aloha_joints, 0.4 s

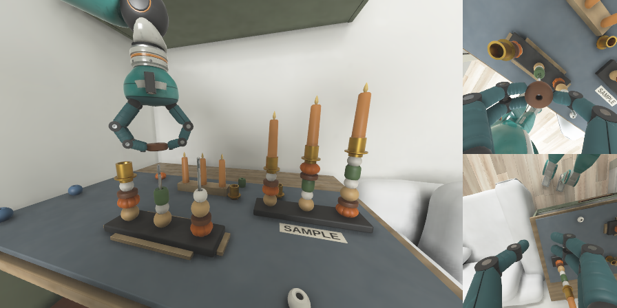R joints 126 56 -78 110 -63 91 150, 391 -70 294, 1 -1 -100, -36 93 -1, 34, tips 0 -26 146, 12 25 147, -12 25 147. L joints 59 129 -45 137 -64 70 9, 276 384 195, 0 -1 -100, 92 -39 0, 34, tips 0 26 129, 12 -26 130, -12 -25 130. Torso joints 450. Base. Head 46 11. Camera 170 67 247, 68 70 -19, 72 -70 0
[1.033, 2.252, -0.785, 2.398, -1.116, 1.218, 0.155, 0.27, 0.000, 0.026, 0.129, 0.012, -0.026, 0.130, -0.012, -0.025, 0.130, 2.199, 0.983, -1.356, 1.918, -1.108, 1.594, 2.621, 0.27, 0.000, -0.026, 0.146, 0.012, 0.025, 0.147, -0.012, 0.025, 0.147, 0.450, 0.000, 0.000, 0.000, 0.800, 0.193]

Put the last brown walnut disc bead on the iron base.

[0.964, 2.204, -0.837, 2.421, -1.233, 1.129, 0.202, 0.24, 0.000, 0.024, 0.128, 0.012, -0.024, 0.129, -0.012, -0.024, 0.130, 2.198, 0.983, -1.356, 1.918, -1.108, 1.594, 2.621, 0.27, 0.000, -0.026, 0.145, 0.012, 0.025, 0.147, -0.012, 0.025, 0.146, 0.450, 0.000, 0.000, 0.000, 0.800, 0.193]
